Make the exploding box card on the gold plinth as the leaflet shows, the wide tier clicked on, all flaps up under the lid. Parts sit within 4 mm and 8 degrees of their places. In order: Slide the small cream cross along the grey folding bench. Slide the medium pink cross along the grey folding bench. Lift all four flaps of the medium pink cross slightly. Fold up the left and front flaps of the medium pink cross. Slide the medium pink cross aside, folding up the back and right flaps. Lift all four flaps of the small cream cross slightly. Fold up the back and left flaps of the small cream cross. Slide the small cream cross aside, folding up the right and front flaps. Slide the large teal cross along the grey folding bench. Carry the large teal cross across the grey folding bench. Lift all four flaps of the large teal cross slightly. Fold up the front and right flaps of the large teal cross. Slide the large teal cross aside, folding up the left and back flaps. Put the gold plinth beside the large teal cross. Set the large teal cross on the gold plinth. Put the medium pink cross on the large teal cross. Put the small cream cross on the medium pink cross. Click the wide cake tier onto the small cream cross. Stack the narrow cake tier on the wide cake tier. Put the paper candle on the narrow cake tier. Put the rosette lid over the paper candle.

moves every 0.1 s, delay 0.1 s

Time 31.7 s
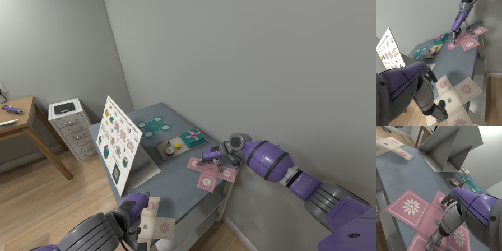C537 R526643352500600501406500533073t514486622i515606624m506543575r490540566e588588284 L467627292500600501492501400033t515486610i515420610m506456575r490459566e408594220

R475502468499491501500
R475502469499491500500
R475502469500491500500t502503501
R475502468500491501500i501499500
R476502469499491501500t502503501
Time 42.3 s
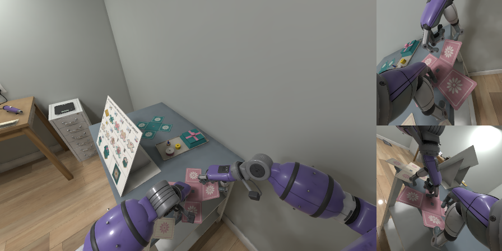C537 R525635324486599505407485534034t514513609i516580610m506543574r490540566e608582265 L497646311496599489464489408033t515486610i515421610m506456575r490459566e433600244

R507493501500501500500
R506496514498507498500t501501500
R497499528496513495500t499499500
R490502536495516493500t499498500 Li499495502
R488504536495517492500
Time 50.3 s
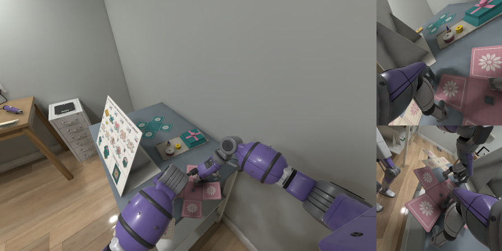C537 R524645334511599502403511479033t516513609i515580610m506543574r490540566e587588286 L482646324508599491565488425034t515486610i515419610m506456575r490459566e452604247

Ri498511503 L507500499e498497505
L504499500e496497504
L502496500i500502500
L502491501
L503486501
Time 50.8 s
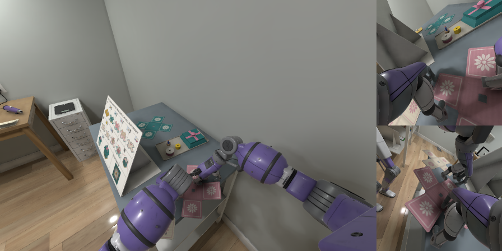C537 R524645334511599502403511479033t516513609i515580610m506543574r490540566e588588286 L484645324508599491565488425034t515486610i515418611m506456575r490459566e451602249

L506483500i500504500
Ri498512503 L509480500e500494510
L512479500e497490514
L515481500i501505499e497488516
L515484500i501506499e499488515
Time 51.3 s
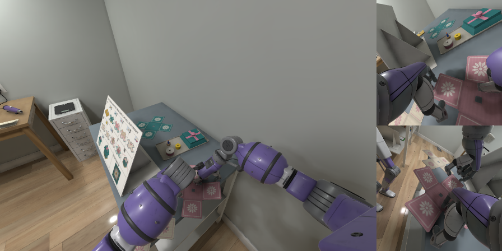C537 R524645334511599502403511479033t516513609i515580610m506543574r490540566e588588286 L487636324508599491565488425035t515486610i515417611m506456575r490459566e451600253

L504489500e495492509
L492492501499502500500
L485495500500507500500
R500504500 L486496499500514500500i500498500
R502493501500499499500 L487498498500517500500i499497501
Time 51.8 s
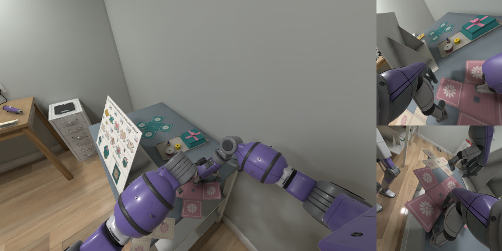C537 R524645334511599502403511479034t516513609i515582611m506543574r490540566e587588286 L487631324507599491562488423032t515486610i516423610m506456575r490459566e446596256

R504481503499499501500i499509502 L487498498500518500500
R508476508497498505500i500501500 L488497498500518500500i500498500
R512477512494497508500i501492498 L489497497500518500500
R514481513493496510500i501491498 L489498497500518500500
R513483513493496510500i501493498 L488498497500518499500
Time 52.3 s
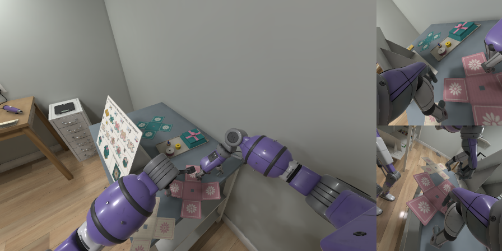C537 R527637337505600498403504475037t516513609i514587612m506543574r490540566e589585287 L481629322504599489535489407034t515486610i515420611m506456575r490459566e435596252

R508490508496497506500 L488498497500517499500
L488498497500517500500
R500500500499500500500 L488498497500518500500
L488498497500518500500
L488498497501518500500
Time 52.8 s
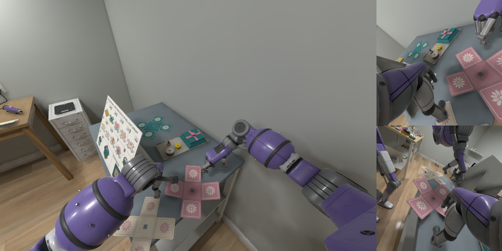C537 R530632340495600492404493471033t516513609i515580610m506543574r490540566e588583290 L474628321500599489505489401034t515486610i515419610m506456575r490459566e424593248

L488497497501518500500
L488497497500518499500
L489498497500516499500
L493500498500510500500
hold
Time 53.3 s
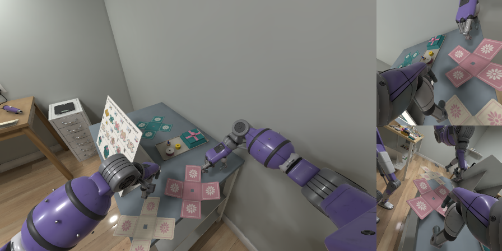C537 R530632340495600491404493472033t516513609i515580610m506543574r490540566e588583290 L468627319498600490474490404034t515486610i515419610m506456575r490459566e414589244

L500500500
hold
hold
Lt515492503i500494502m500500505r500501501
Lt539475501i502474506m498489531r500500518
Lt551454489i506452497m497446550r497477546
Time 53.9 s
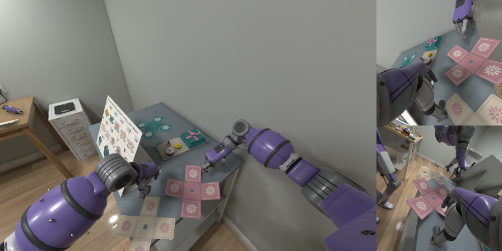C537 R530632340495600491404493472033t516513609i515580610m506543574r490540566e588583290 L468627319497599490471490405033t519485611i515418611m506457576r490460567e413588244

Lt539439473i507450485m498402526r494426546
Lt507437465i508470485m500405492r493400511
Lt489454472i506486489r496423484
Lt488478485i504496496m501489492r499475487
Lt493495499i502502502m501508507r500498498
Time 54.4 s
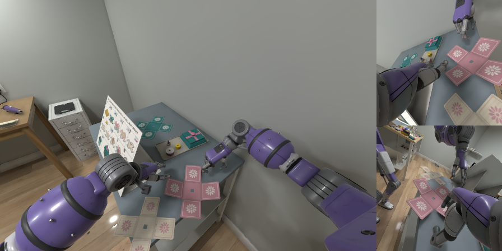C537 R530632340495600491404493472033t516513609i515580610m506543574r490540566e588583290 L468627319497599490471490405035t567405578i525360600m504351606r483365607e413588244

Lt494507510i502511511m500552522r501523513
Lt488514517i502524518m501596498r505574509
Lt479519516i502526518m501592455r507596471
Lt479515509m500552442r505568444
Lt485509503i500509504r502524451
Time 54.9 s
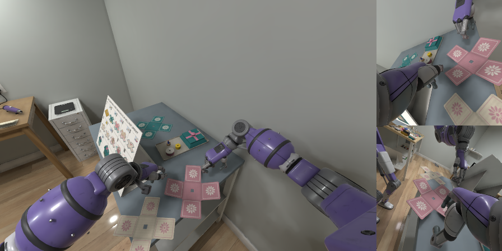C537 R530632340495600491404493472033t516513609i515580610m506543574r490540566e588583290 L468627319497599490471490405000t548412591i528381617m505449605r488439611e413588244

Lt494503499i500504501
Lt498502501m500500494r500500494
Lm500499495r500499495
Rt514508503i500507502m499501506r500500501 Lt500502501
Rt538526502i502529505m498510531r500499516 Lt500501500
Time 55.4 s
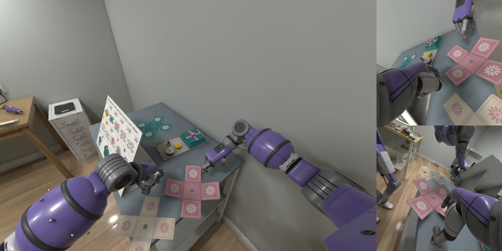C537 R530632340495600491404493472033t516513609i515580610m506543574r490540566e588583290 L468627319497599490471490405000t533421594i529390621m505460565r490463561e413588244

Rt551547490i504546498m497552551r497525547
Rt539561474i508547488m498596529r493577547
Rt507563465i508528487m500592497r493597516
Rt488545472i507513490r496577482
Rt485524485i504507493r500525486
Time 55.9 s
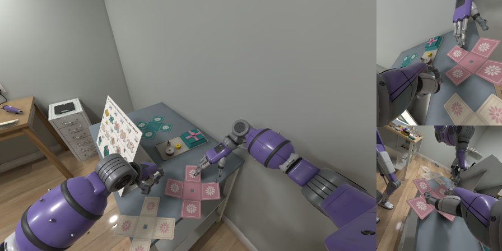C537 R530632340495600491404493472040t574580588i522636604m503632619r484610620e588583290 L468627319497599490471490405000t533422594i529390621m505459564r490462558e413588244

Rt491506498i503501500m500499501r500505496
Rt494493510i503491509m500451519r501474515
Rt489485517i502476519m501404499r505423509
Rt481481516i501474518m501406456r507403468
Rt480485509m501447442r505433443
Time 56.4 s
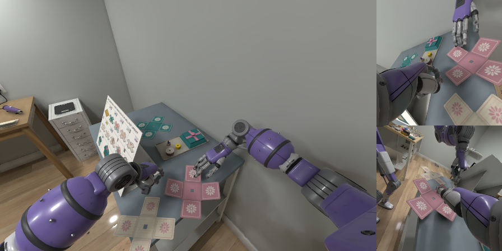C537 R530632340495600491404493472002t554594585i528630610m505592626r485604620e588583290 L468627319497599490471490405000t533422594i529390621m505459564r490462558e413588244

Rt486491503i500490505r502479450
Rt493498500
Rt498497501m500500494r500501493
R500503500m500501495 L500502500
R498517500r500500498 L501512500
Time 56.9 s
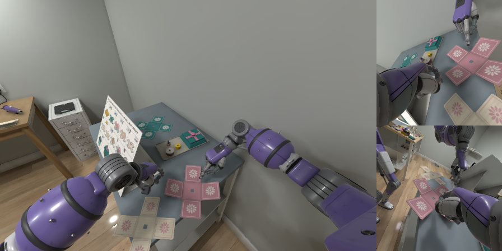C537 R530632340495600491404493472000t533580594i529610622m506540567r490537560e588583290 L468627319497599490471490405000t533422594i529390621m505459564r490462558e413588244

R497532500 L501524499
R497537500 L501531499
R498530500 L501529500
R499518499501499500500 L504519500
Ri500501500 L507508499
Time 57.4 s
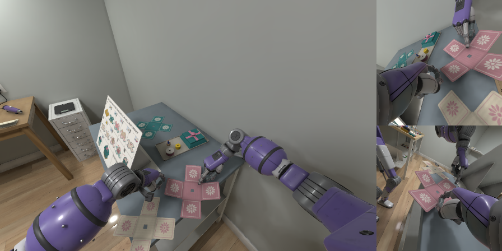C537 R529645340495599491404493472000t533578595i529610622m506540564r490537558e583587290 L468637319497599490471490405000t533422594i529390621m505459564r490462558e416591242

Ri500499500 L507501499
R500504499i500499500 L507497499
L511487499
Ri500496501 L517478499
L525479499i503499500
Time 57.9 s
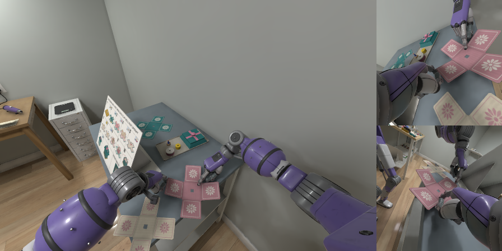C537 R529646340494599491405491471000t533578595i529612620m506540564r490537558e583587290 L471637318497600491471490405000t533422594i527391621m505459564r490462558e418593242

L528487498
L532496497
Ri500496502 L532502498i501500500
L528505499
Ri500495502 L523505499i500501500
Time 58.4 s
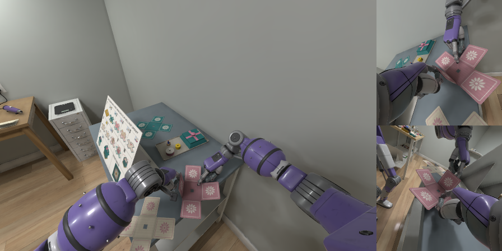C537 R528646340493599491405491471000t533578595i529612620m506540564r490537558e582587290 L486632317497600491471490405000t533422594i529390621m505459564r490462558e426594248

Ri500494502 L519507499
Ri500494503 L517509499i499500500e511503504
L514510499e508502503
Ri499494503 L510508500
L506506500
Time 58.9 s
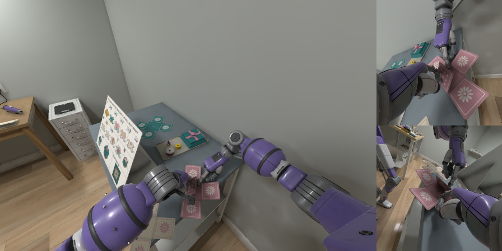C537 R528646340493599491405491471000t533578595i529611621m506540564r490537558e582587290 L496636317497599490471490405000t533422594i528390621m505459564r490462558e432596250

Ri499494502 L500501500
L483493501
Ri499494502 L465485503
L457487503
L458493499
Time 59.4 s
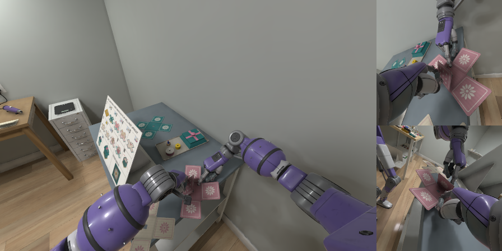C537 R528646340493599491405491471000t533578595i529611621m506540564r490537558e582587290 L490634317497600491471490405000t533422594i528390621m505459564r490462558e429595249

L471498483
L484500466
Ri499494502 L497500456499499500500
L507501454e491506475
Ri500493502 L520501457499498500500e503510483
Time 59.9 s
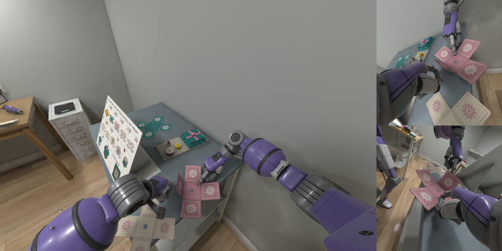C537 R528646340493599491405491471000t533578595i529611621m506540564r490537558e582587290 L478632306497600491471490405000t533422594i528390621m505459564r490462558e417595238

L531501461500497500500e515515490
L539501464500496500500e525519494
L541501465499496500500
Ri499493502 L538502469499496500500
L533505473
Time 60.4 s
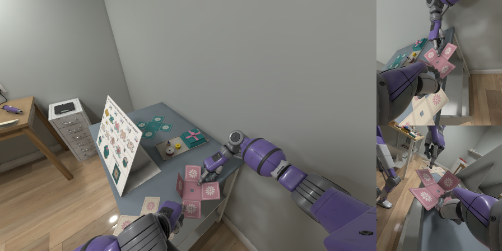C537 R528646340493599491405491471000t533578595i529610621m506540564r490537558e582587290 L493632286498600490476490403000t533422594i528390621m505459564r490462558e424602231

L521514486500498501500
L511521497
Ri499492503 L503518506500500500500
L501507509
L500500509
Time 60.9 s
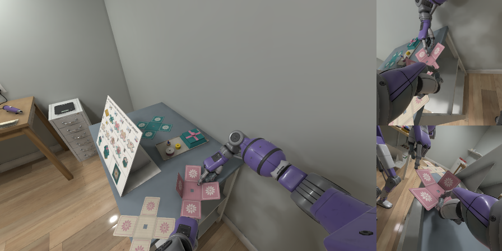C537 R528646340493599491405491471000t533578595i529610621m506540564r490537558e582587290 L503639279498599490479490403000t533422594i528390621m505459564r490462558e433607228

L501495507
L501487510e502496513
L501479517
L501480525i501496499
L502488529i501496499
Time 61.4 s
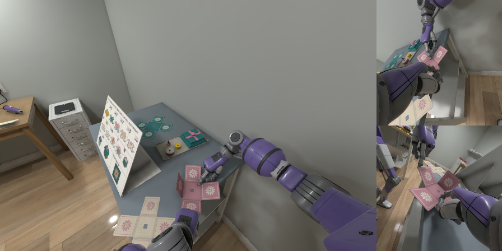C537 R528646340493599491405491471000t533578595i529610621m506540564r490537558e582587290 L503635285498600490479490403000t533422594i528392622m505459564r490462558e434606234

L502497531
Ri499492503 L503502532i500498499
L502504529i500498499
L502505524
L501507519i500499499
